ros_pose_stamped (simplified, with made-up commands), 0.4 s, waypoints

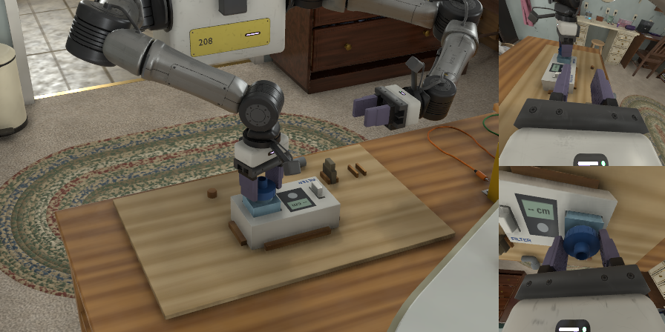R 579 -130 116, 0 0 -100, 33 -94 0, 53. L 520 124 194, 1 -100 1, -100 -1 0, 36. Base. Camera 1638 -592 883, -78 32 -53, 38 92 0
right_pose: {position: {x: 0.5792, y: -0.1304, z: 0.1160}, orientation: {x: -0.986, y: -0.169, z: 0.001, w: 0.001}}
right_gripper: {position: 0.0525}
left_pose: {position: {x: 0.5204, y: 0.1241, z: 0.1944}, orientation: {x: 0.498, y: -0.495, z: 0.507, w: 0.500}}
left_gripper: {position: 0.0356}
base: {forward: 0.0000, left: 0.0000, turn_left: 0.000}

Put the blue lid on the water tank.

right_pose: {position: {x: 0.5792, y: -0.1303, z: 0.1116}, orientation: {x: -0.993, y: -0.119, z: 0.001, w: 0.001}}
right_gripper: {position: 0.0486}
base: {forward: -0.0001, left: 0.0000, turn_left: 0.000}
